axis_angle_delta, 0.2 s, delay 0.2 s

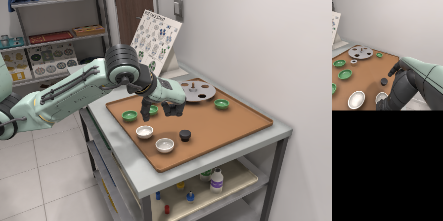R 447 -213 142, 15 32 -94, 92 -40 1, 56, tips 19 5 149, 19 108 150, 8 52 90, -13 48 80. Base. Camera -34 -709 562, 61 61 -51, 69 -72 -3

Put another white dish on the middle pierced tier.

position: -0.2 -0.8 -6.9; rotation: -0.15 0.05 0.99 3.6; gripper: 5.6; thumb: 0.0 -0.1 0.0; index: 0.0 0.0 0.0; middle: 0.0 0.0 0.0; ring: 0.0 0.0 0.0
base: 0.0 0.0 0.0
